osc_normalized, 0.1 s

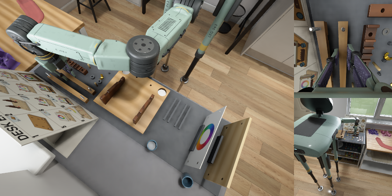R 722 -312 812, -1 0 -100, -100 -3 1, 19. Base. Camera 804 170 1375, -34 -18 -92, -57 82 5

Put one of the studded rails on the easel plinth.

[0.000, 0.000, 0.057, 0.000, 0.000, 0.000, 0.99, 0.000, 0.000, 0.000]
